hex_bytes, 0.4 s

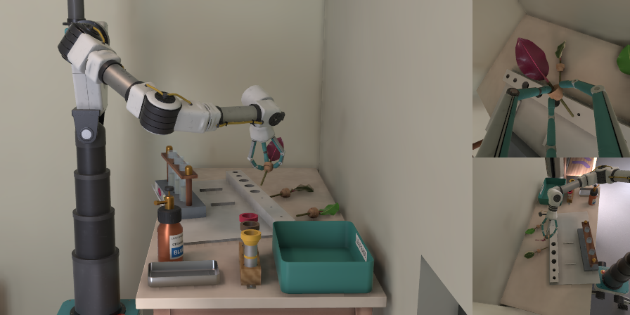R 106 564 2244, 14 81 56, 12 55 -83, 23, tips 0 -6 199, 23 12 199, -18 11 199. Base. Camera 705, 0 24 97, 100 0 0

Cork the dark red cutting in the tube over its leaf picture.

464590676B808BD78DF43800800800800800800800800800800800800
